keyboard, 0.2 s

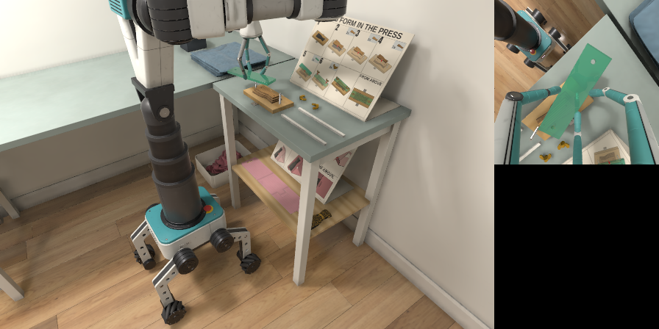R -1 497 1188, 0 100 1, 65 -1 76, 60, tips 0 -43 199, 27 19 199, -28 19 199. Base. Camera 1382, -3 63 77, 100 5 0

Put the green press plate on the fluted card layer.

> d38 f4 s32 e9 x18 index 0 -1 0
